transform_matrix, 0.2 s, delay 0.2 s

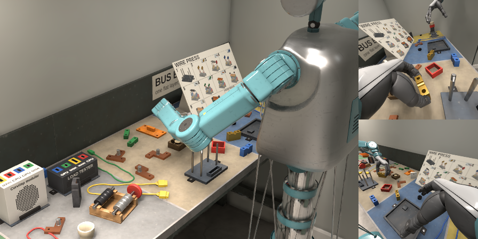R 294 -303 179, -15 55 -82, 96 26 0, 96, tips 15 -12 123, 21 106 124, 4 106 125. L 411 113 73, -39 -18 -90, -42 91 0, 54, tips 15 -12 124, 23 -81 125, 7 -81 125. Base. Camera -585 1488 1002, 55 -71 -44, -78 -62 1
right matrix: -0.214 0.965 -0.151 0.294 0.792 0.262 0.551 -0.303 0.571 -0.002 -0.821 0.179; gripper: 0.096; thumb: 0.015 -0.012 0.123; index: 0.021 0.106 0.124; middle: 0.004 0.106 0.125
left matrix: -0.818 -0.419 -0.394 0.411 -0.378 0.908 -0.181 0.113 0.434 0.001 -0.901 0.073; gripper: 0.054; thumb: 0.015 -0.012 0.124; index: 0.023 -0.081 0.125; middle: 0.007 -0.081 0.125
base: 0.000 0.000 0.000

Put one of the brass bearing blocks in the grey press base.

right matrix: -0.214 0.965 -0.151 0.293 0.792 0.262 0.551 -0.303 0.571 -0.002 -0.821 0.179
left matrix: -0.817 -0.419 -0.396 0.412 -0.377 0.908 -0.183 0.113 0.436 -0.001 -0.900 0.089; gripper: 0.039; thumb: 0.017 -0.040 0.119; index: 0.022 -0.068 0.123; middle: 0.006 -0.067 0.122
